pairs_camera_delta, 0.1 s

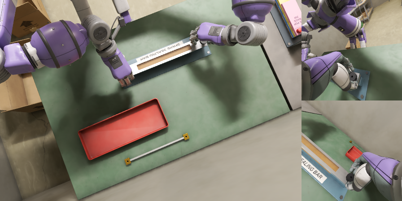R -94 -107 872, 0 9 100, 51 86 -7, 33, tips 15 22 125, 21 71 125, 4 71 125, -13 72 122. L 200 -230 885, -1 10 100, 92 40 -3, 33, tips 15 -23 124, 21 -71 125, 4 -71 125, -12 -72 122. Base. Camera 933, 1 -9 -100

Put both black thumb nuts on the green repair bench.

R: position x=+0 y=+2 z=+1 rotation rx=-0.1 ry=+2.2 rz=+29.1 grip=-10 thumb thumb_x=+0 thumb_y=+6 thumb_z=+0 index index_x=+0 index_y=-7 index_z=+0 middle middle_x=+0 middle_y=-5 middle_z=+0 ring ring_x=+0 ring_y=-6 ring_z=+0 | L: position x=+1 y=+0 z=+1 rotation rx=-0.2 ry=+3.2 rz=+28.4 grip=-11 thumb thumb_x=+0 thumb_y=-5 thumb_z=+0 index index_x=+0 index_y=+6 index_z=+0 middle middle_x=+0 middle_y=+5 middle_z=+0 ring ring_x=+0 ring_y=+6 ring_z=+0 | base forward=+0 left=+0 turn_left=+0.0
